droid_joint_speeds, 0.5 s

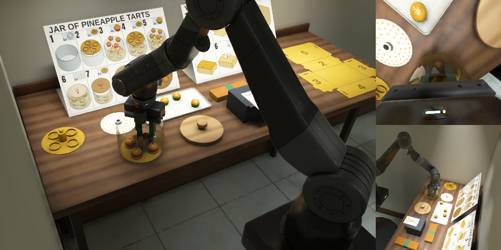R joints -29 51 79 0 50 73, 572 205 30, 0 0 -100, -71 -71 0, 29. Torso joints 478. Base. Camera -199 518 739, 67 -40 -63, -48 -87 4

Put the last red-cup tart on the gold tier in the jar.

[0.00, 0.00, 0.00, 0.00, 0.00, 0.00, 0.63, 0.000, 0.000, 0.000, 0.000]
